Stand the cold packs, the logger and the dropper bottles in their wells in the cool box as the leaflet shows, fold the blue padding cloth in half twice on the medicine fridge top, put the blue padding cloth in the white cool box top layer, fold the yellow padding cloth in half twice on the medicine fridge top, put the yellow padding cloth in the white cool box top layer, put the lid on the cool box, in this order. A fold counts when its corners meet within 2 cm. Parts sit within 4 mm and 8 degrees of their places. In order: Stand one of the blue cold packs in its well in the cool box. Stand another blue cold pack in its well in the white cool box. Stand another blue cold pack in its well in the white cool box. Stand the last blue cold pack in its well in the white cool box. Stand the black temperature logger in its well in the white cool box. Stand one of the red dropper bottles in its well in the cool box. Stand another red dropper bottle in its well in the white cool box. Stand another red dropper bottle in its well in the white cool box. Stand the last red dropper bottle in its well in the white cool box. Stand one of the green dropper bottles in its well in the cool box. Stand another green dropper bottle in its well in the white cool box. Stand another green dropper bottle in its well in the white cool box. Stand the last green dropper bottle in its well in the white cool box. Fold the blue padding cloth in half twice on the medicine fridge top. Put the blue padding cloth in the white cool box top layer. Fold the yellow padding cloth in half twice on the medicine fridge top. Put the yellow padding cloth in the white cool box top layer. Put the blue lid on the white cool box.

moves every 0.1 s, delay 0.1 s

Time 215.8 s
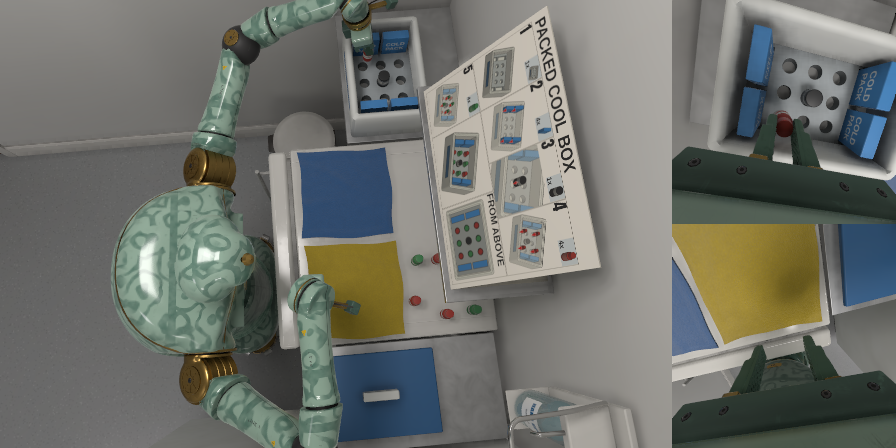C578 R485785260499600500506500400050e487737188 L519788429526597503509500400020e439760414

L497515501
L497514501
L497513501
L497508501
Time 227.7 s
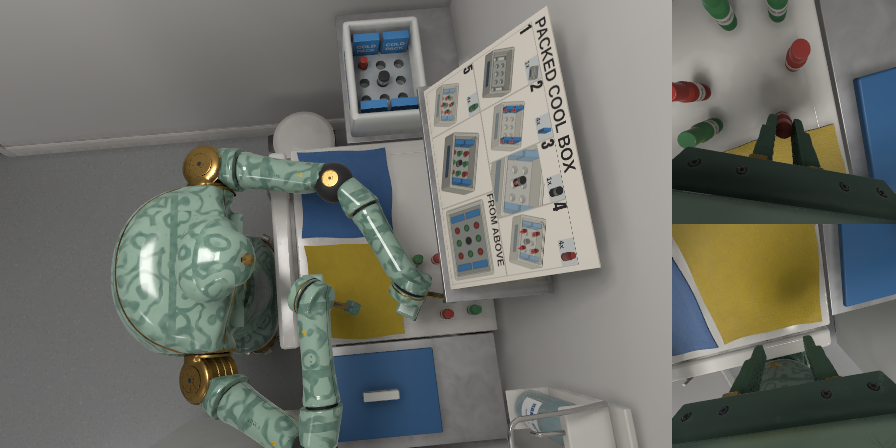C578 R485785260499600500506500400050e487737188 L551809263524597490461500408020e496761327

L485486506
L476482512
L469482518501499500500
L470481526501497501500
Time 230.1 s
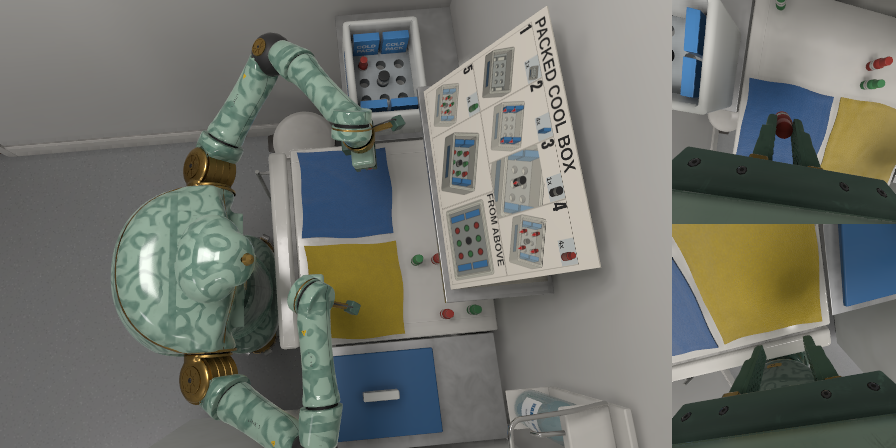C578 R485785260499600500506500400050e487737188 L519770348527596502508500400020e461741396

L501494544
L502496544
L503497545
L503498544
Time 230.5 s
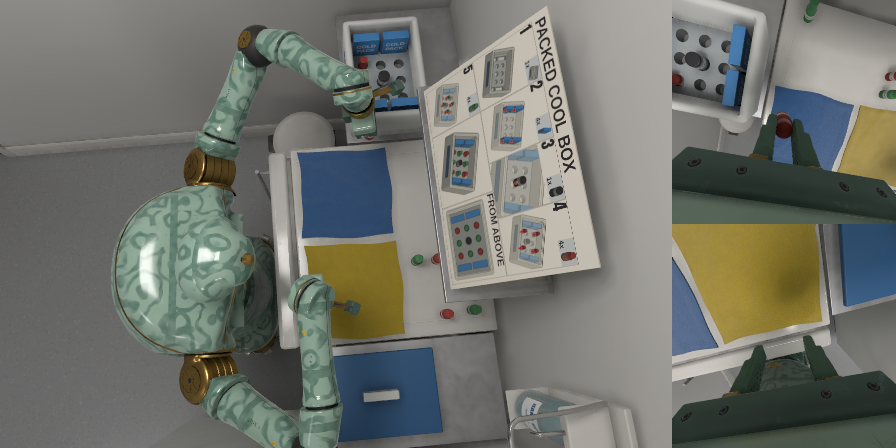C578 R485785260499600500506500400050e487737188 L519768367526596502509500400020e453744403

L504498544
L505499544
L506500543
L507501543
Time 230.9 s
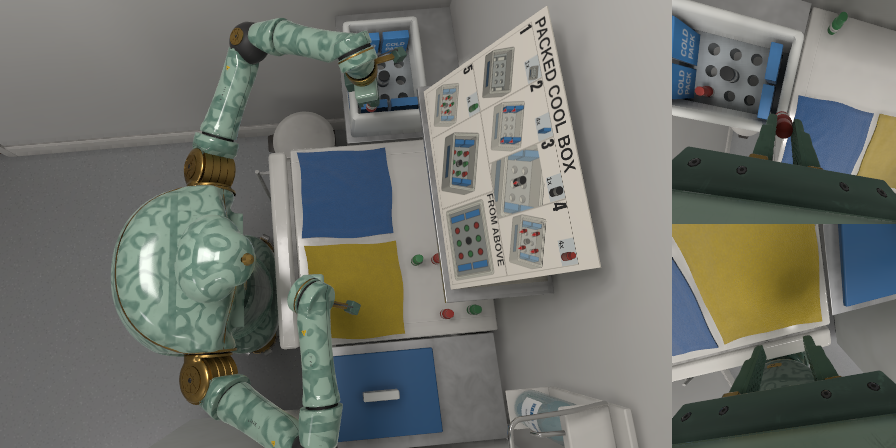C578 R485785260499600500506500400050e487737188 L521768383526597502509500400020e447747407

L508502543
L508504543
L506508539
L500517523
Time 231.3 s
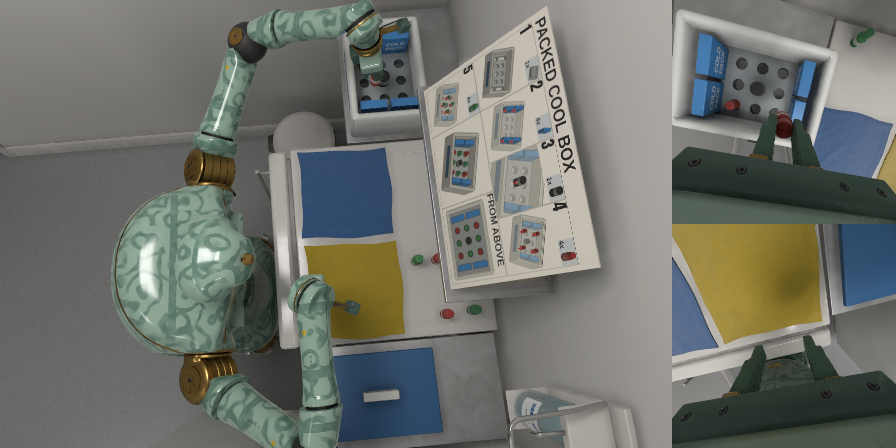C578 R485785260499600500506500400050e487737188 L524769403526597503509500400020e446748408

L494524506
L493521497
L494515495
L496513496
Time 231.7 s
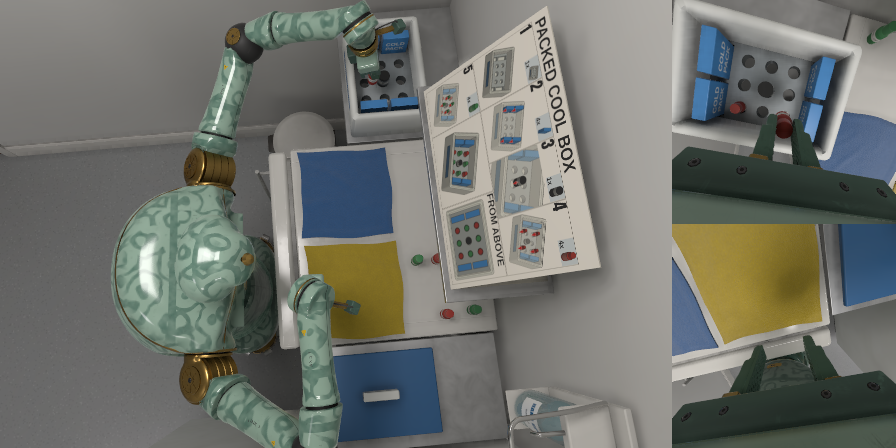C578 R485785260499600500506500400050e487737188 L522778406526596504510501400020e443754411

L497513497
L497514498499500500500
L497514498
L497515498
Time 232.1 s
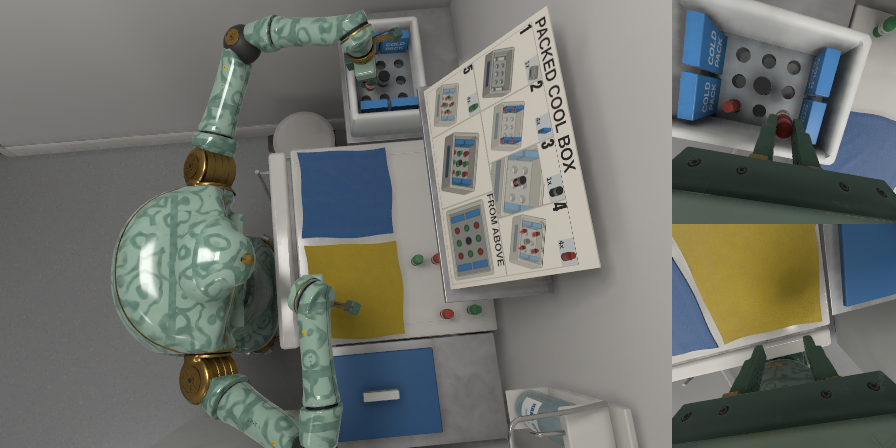C578 R485785260499600500506500400050e487737188 L521783405526596503510501400020e441757413

L497515498
L497514498
L497514498
L497514498
